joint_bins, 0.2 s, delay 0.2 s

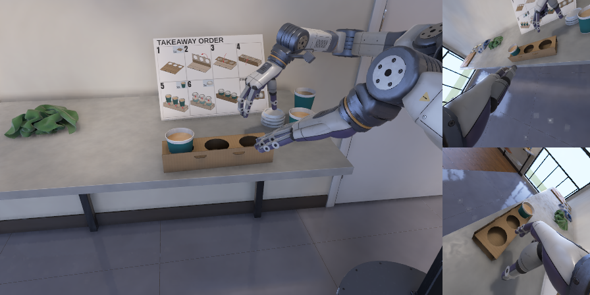R joints 53 72 -47 119 72 -66 18, 507 -289 888, 1 0 -100, 90 43 0, 92, tips 15 -7 125, 24 101 126, 6 101 125, -10 40 66, -22 39 59. L joints 89 53 -77 126 77 -69 34, 466 107 953, 0 0 -100, -75 66 0, 31, tips 56 -104 75, 27 -144 96, 5 -156 100, -18 -144 98, -40 -123 85. Torso joints 584. Base. Camera 640 563 1279, -2 -85 -52, -100 2 0

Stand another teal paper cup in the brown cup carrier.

116 169 122 146 151 162 107 247 128 128 128 128 128 128 128 128 128 128 128 128 128 128 128 128 128 128 128 128 128 128 81 128 128 128 128 128 128 128 128 128 128 128 128 128 128 128 128 128 128 128
